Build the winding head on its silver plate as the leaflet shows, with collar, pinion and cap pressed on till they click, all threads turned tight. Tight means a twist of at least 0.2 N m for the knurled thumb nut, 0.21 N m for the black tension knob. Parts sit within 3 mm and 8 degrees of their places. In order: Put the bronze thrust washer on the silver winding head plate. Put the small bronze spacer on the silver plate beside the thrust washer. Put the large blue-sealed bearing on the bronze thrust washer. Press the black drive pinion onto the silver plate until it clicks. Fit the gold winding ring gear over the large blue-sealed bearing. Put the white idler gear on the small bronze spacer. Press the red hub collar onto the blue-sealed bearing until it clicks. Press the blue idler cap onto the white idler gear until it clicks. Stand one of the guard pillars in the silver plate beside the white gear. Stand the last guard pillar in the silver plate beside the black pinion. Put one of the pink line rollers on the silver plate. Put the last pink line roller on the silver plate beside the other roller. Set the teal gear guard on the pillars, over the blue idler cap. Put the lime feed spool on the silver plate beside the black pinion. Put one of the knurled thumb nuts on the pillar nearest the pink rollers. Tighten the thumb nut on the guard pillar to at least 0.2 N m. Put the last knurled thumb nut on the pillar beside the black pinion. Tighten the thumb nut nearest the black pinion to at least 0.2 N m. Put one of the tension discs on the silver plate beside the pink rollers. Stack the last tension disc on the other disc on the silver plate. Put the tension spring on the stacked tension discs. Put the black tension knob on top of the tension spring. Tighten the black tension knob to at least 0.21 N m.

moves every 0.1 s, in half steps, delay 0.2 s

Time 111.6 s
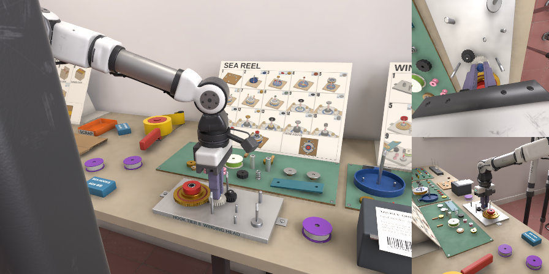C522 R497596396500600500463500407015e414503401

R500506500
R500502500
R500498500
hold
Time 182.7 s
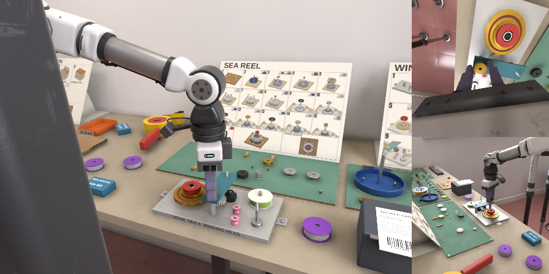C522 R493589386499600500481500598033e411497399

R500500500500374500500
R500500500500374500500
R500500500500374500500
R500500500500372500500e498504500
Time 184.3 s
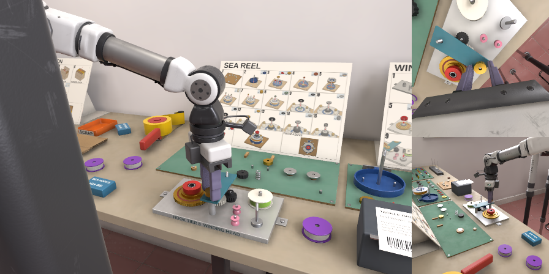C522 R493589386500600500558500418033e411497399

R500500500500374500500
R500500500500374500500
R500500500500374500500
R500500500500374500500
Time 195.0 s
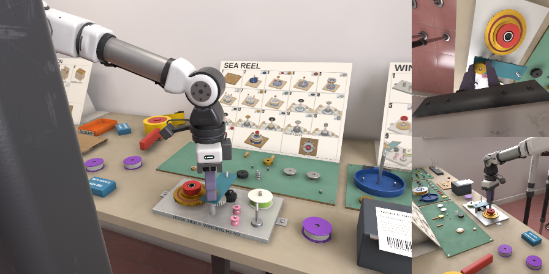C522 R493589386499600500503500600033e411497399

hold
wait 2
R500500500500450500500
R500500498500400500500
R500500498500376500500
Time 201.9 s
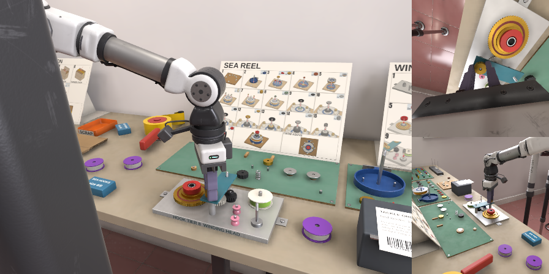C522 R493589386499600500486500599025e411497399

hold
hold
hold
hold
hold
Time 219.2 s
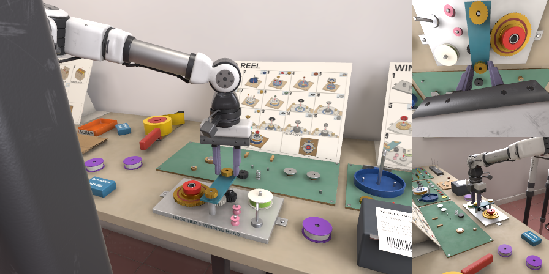C522 R504589407499600500400499504033e418502402

R500500500500372500500
R500500498500372500500
R500500500500374500500
R500500500500374500500
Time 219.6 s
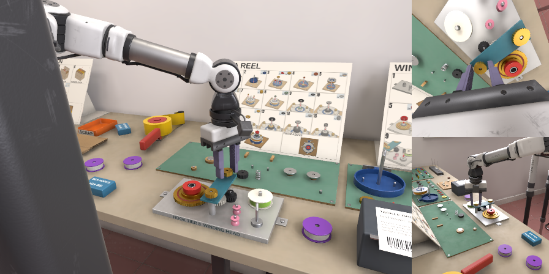C522 R503589407500600500444500417033e419500402

R500500500500374500500
R500500500500374500500
R500500500500374500500
R500500500500374500500
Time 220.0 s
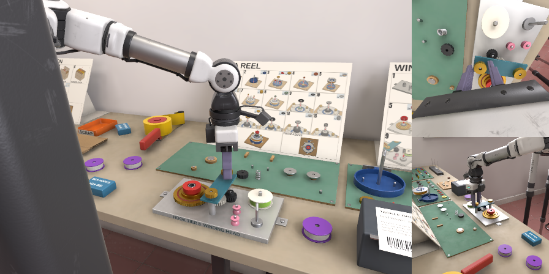C522 R503589407500600500518500402033e420497402

R500500500500374500500
R500500500500372500500e504492499
R500500500500372500500
R500500500500374500500
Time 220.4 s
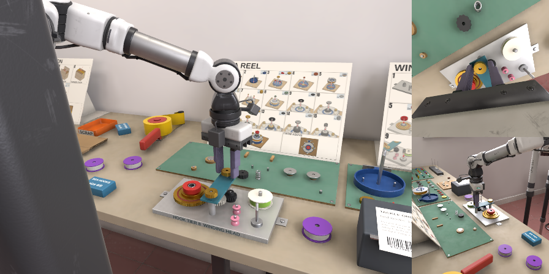C522 R503589407500600500588500452033e421495401

R500500500500374500500
R500498500500374500500
R500500500500374500500
R500500500500374500500
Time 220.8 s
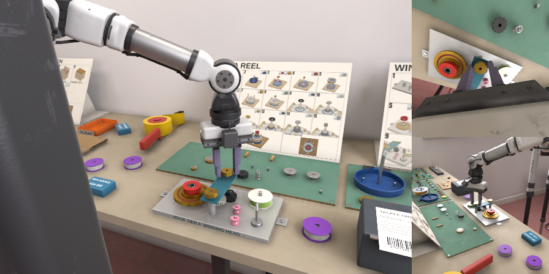C522 R503589407500600501592500538033e422492401

R500500500500382500467
R500500500500422500500
R500500500500468500500
hold
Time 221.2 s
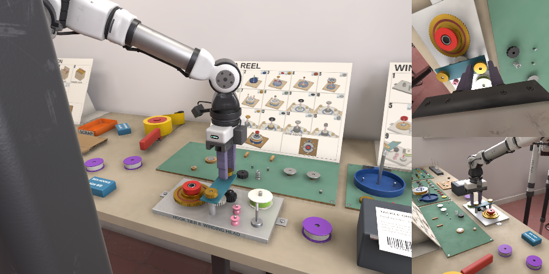C522 R503589407499600501533500594033e424488400

hold
hold
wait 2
R500500500500550500500
R498500500500600500500
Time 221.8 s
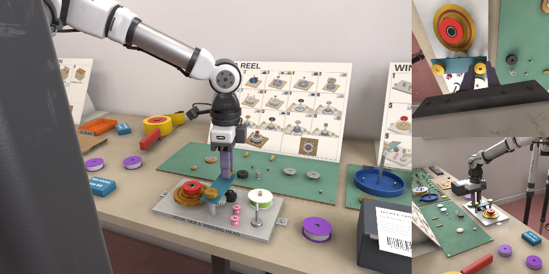C522 R503589407499600501527500596024e424488400

R498500500500624500500
R498500500500626502500
R500500500500626502500
R500500500500626500500
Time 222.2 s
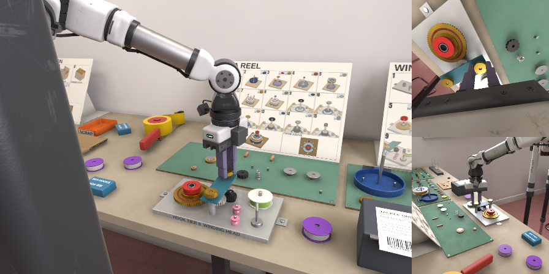C522 R503589407500600501581500559024e423491401

R500500500500626500500
R500500500500628500500
R500500500500628500500
R500500500500626500500
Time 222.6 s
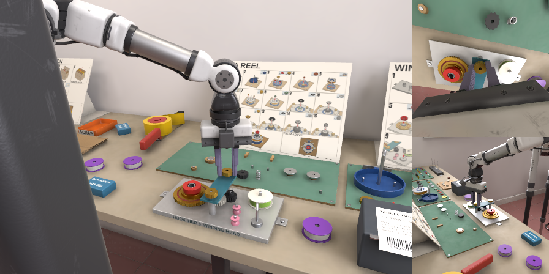C522 R503589407500600501597501475024e421495401

R500500500500626500500
R500500500500626500500
R500500500500626500500
R500500500500628500500
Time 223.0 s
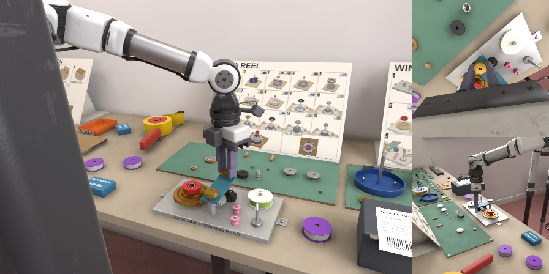C522 R503589407500600500541500409024e420498402

R500500500500628500500
R500500500500626500500
R500500498500626500500
R500500498500628500500
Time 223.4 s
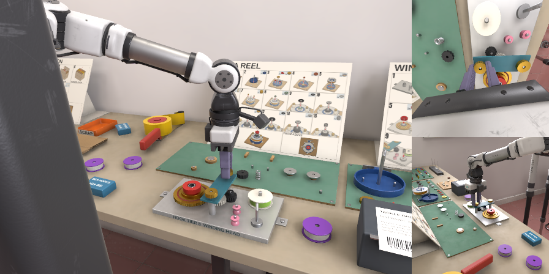C522 R503589407500600500454500411024e419500402

R500500498500628500500
R498500498500626500500
R498500498500626500500
R498500498500626500500
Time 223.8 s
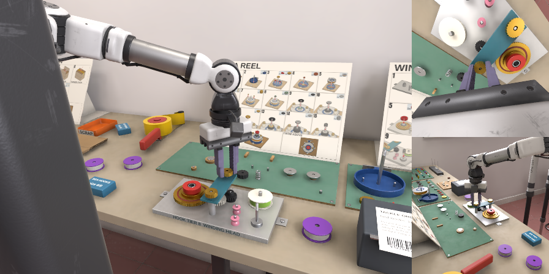C522 R503589407499600500402499480024e418502402

R498500498500628500500
R498500498500628500500
R498500498500626500500
R498500500500618500510
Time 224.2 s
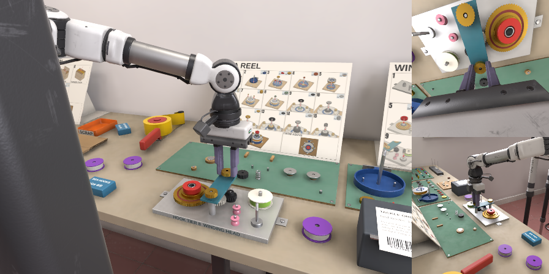C522 R504589407499600500431499572024e418504402

R498500500500578500509
R498500500500532502500
hold
hold
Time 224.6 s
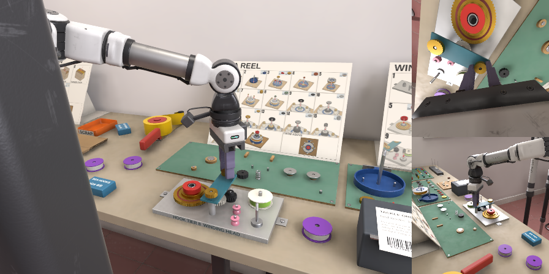C522 R503589407499600500480500598034e418505402

hold
hold
hold
R500500500500450500500
R500500500500400498500
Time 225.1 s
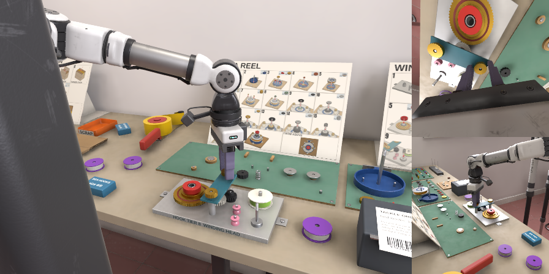C522 R503589407499600500480500598033e418504402

R500500500500376500500
R500500500500374500500
R502500500500374500500
R500500498500374500500
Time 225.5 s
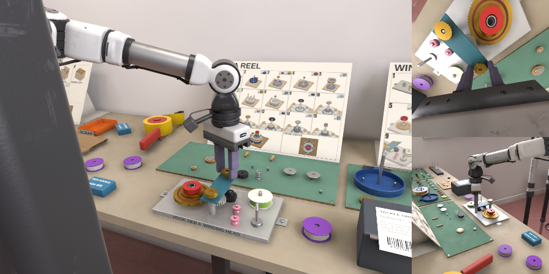C522 R503589407499600500417499556033e418503402

R500500498500374500500
R500500500500374500500
R500500500500374500500
R500500500500372500500
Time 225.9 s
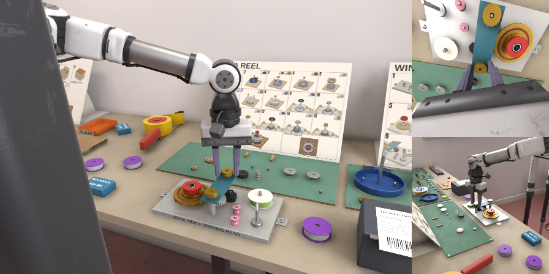C522 R503589407499600500402499482033e419501402

R500500500500372498500
R502500500500374498500
R500500500500374500500e500498500
R500500500500374500500
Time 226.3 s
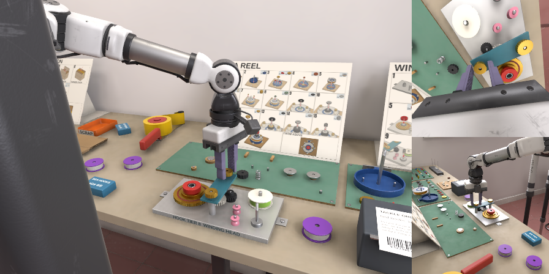C522 R503589407500600500453500412033e419499402

R500500500500374500500
R500500500500374500500
R500500500500374500500
R500500500500374500500
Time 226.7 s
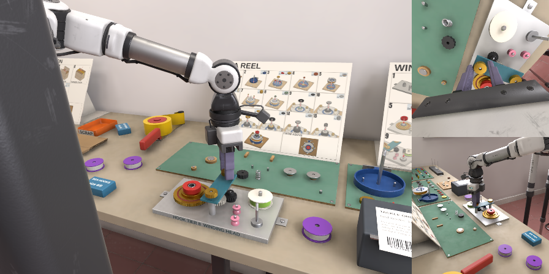C522 R503589407500600501538501408033e420498402

R500500500500372500500
R500500500500372500500
R500500500500374500500
R500500500500374500500
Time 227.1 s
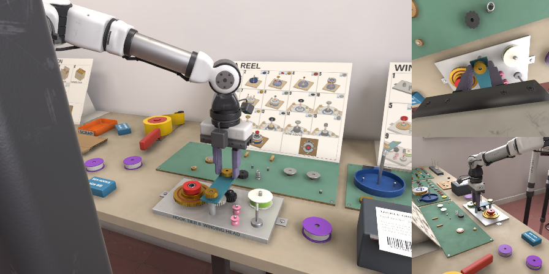C522 R503589407499600501596501473033e421495401

R500500500500374500500
R500500500500374500500
R500500500500374500500
R500500500500382500467
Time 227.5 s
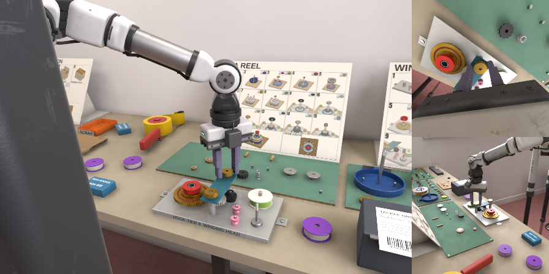C522 R503589407499600500575500566033e423492401

R500500500500422500500
R500500500500468500500
R500500500
hold
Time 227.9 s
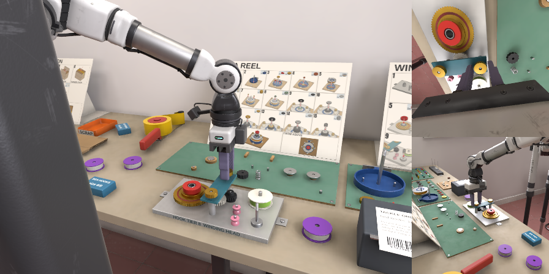C522 R503589407499600500528500596033e424490400

hold
hold
hold
R500500500500550500500
R498500500500600500500
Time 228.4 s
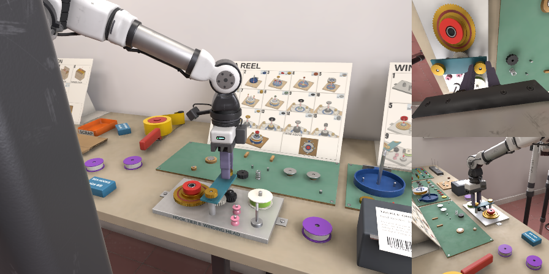C522 R503589407499600500528500596024e424490400

R498500500500624500500
R498500500500626500500
R498500500500626500500
R500500500500626500500
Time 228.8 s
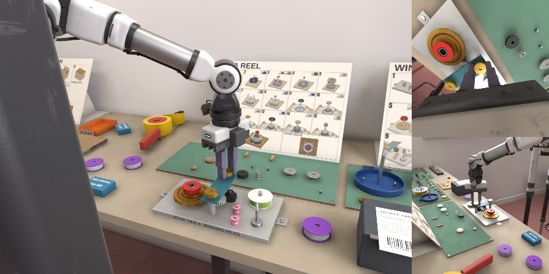C522 R503589407499600501587500549024e422493401

R500500500500626500500
R500500500500628500500
R500500500500628500500
R500500500500626500500
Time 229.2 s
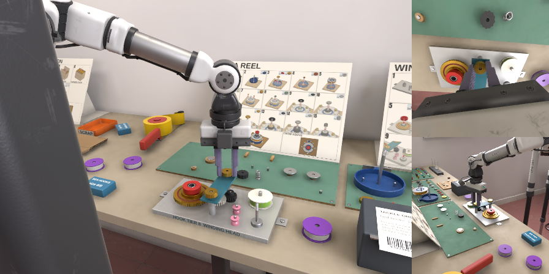C522 R503589407500600500593501463024e421496401

R500500500500626500500
R500500500500626500500
R500500500500626500500
R500500500500626500500
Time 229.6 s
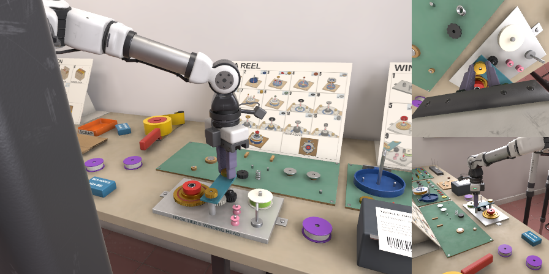C522 R503589407500600500530500405024e419499402

R500500500500628500500
R500500500500628500500
R500500500500626500500
R500500498500626500500
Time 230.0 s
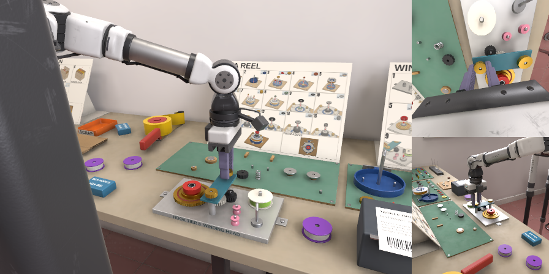C522 R503589407500600500444500417024e419501402

R498500498500628500500
R498500498500628500500
R498500498500626500500
R498500498500626500500
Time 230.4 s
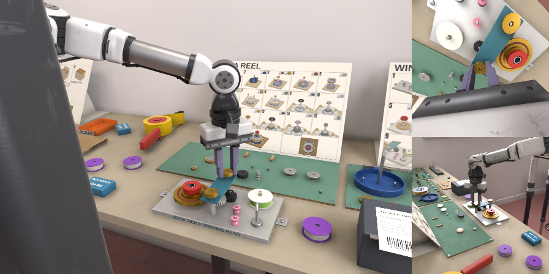C522 R503589407500600500400500491024e418502402

R498500498500626500500
R498500498500628500500
R498500500500628500500
R498500500500618502510
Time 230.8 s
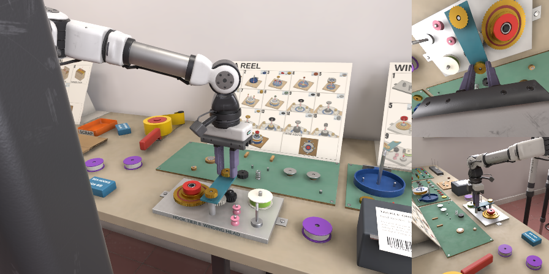C522 R504589407500600500431500572024e418504402

R498500500500576502509
R498500500500532500500
hold
hold
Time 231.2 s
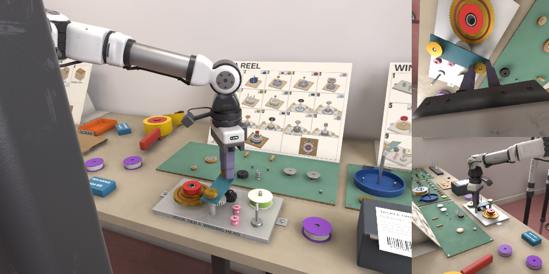C522 R503589407499600500481500598033e418505402

hold
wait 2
R500500500500450500500
R500500500500400500500
R500500498500376500500
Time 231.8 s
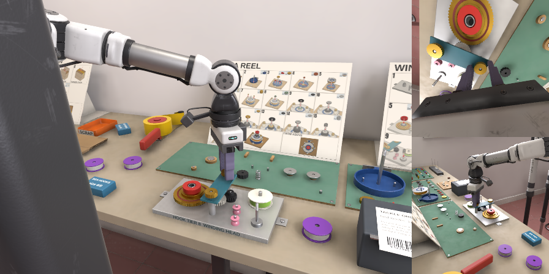C522 R503589407499600500478500598033e418504402

R500500498500374500500
R502500500498374500500
R502500500498372500500
R500500500500372500500
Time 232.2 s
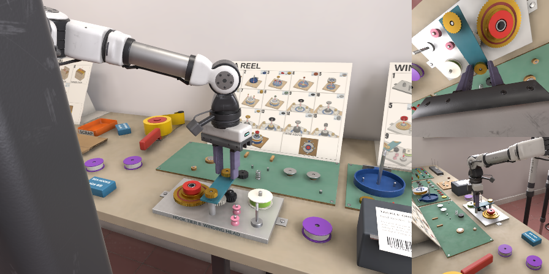C522 R503589407499600500412499547033e418503402

R500500500500374500500
R500500500500374500500
R500500500500374500500
R500500500500374500500
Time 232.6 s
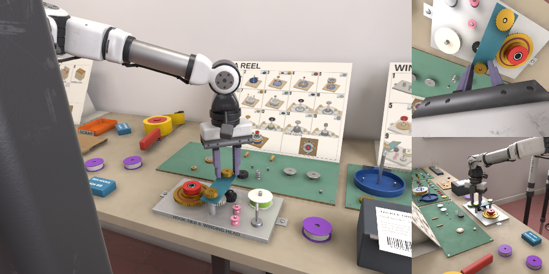C522 R503589407500600500408500461033e418501402

R500500500500374500500e498500500
R500500500500374500500
R500500500500374500500
R500500500500374500500
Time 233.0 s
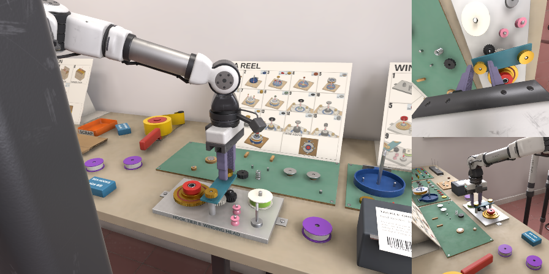C522 R503589407500600500473500404033e419501402

R500500500500372500500
R500500500500372500500
R500500500500374500500
R500500500500374500500
